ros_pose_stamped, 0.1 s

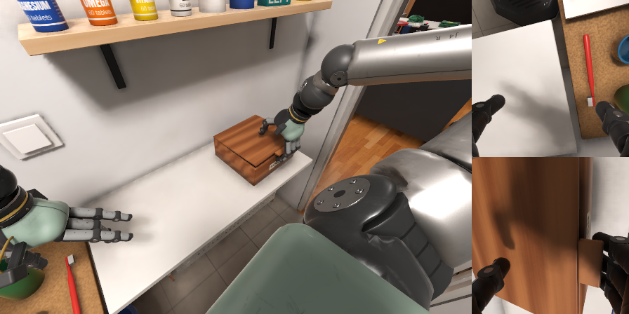R 367 -505 954, 41 -3 -91, -91 6 -41, 89, tips 0 -54 145, 23 53 147, 0 53 146, -23 53 146. L 442 52 972, -1 -4 -100, 39 92 -5, 100, tips 0 60 145, 23 -103 129, 0 -58 147, -23 -102 129. Base. Camera 110 -61 1366, 50 -52 -69, -72 -70 0
right_pose: {position: {x: 0.3672, y: -0.5048, z: 0.9535}, orientation: {x: -0.667, y: 0.715, z: -0.153, w: 0.142}}
right_gripper: {position: 0.0892}
right_thumb: {thumb_x: 0.0000, thumb_y: -0.0542, thumb_z: 0.1453}
right_index: {index_x: 0.0230, index_y: 0.0527, index_z: 0.1466}
right_middle: {middle_x: 0.0000, middle_y: 0.0528, middle_z: 0.1464}
right_ring: {ring_x: -0.0230, ring_y: 0.0530, ring_z: 0.1464}
left_pose: {position: {x: 0.4422, y: 0.0518, z: 0.9718}, orientation: {x: -0.201, y: -0.979, z: 0.022, w: 0.003}}
left_gripper: {position: 0.0995}
left_thumb: {thumb_x: 0.0000, thumb_y: 0.0596, thumb_z: 0.1453}
left_index: {index_x: 0.0230, index_y: -0.1026, index_z: 0.1290}
left_middle: {middle_x: 0.0000, middle_y: -0.0576, middle_z: 0.1468}
left_ring: {ring_x: -0.0230, ring_y: -0.1023, ring_z: 0.1294}
base: {forward: 0.0000, left: 0.0000, turn_left: 0.000}

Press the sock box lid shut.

right_pose: {position: {x: 0.3675, y: -0.5050, z: 0.9504}, orientation: {x: -0.667, y: 0.715, z: -0.153, w: 0.142}}
right_gripper: {position: 0.0899}
right_thumb: {thumb_x: 0.0000, thumb_y: -0.0549, thumb_z: 0.1452}
right_index: {index_x: 0.0230, index_y: 0.0528, index_z: 0.1466}
right_ring: {ring_x: -0.0230, ring_y: 0.0527, ring_z: 0.1463}
left_pose: {position: {x: 0.4420, y: 0.0518, z: 0.9719}, orientation: {x: -0.201, y: -0.979, z: 0.023, w: 0.003}}
left_gripper: {position: 0.1004}
left_thumb: {thumb_x: 0.0000, thumb_y: 0.0599, thumb_z: 0.1452}
left_index: {index_x: 0.0230, index_y: -0.1032, index_z: 0.1284}
left_middle: {middle_x: 0.0000, middle_y: -0.0585, middle_z: 0.1467}
left_ring: {ring_x: -0.0230, ring_y: -0.1022, ring_z: 0.1295}
base: {forward: 0.0000, left: 0.0001, turn_left: 0.000}
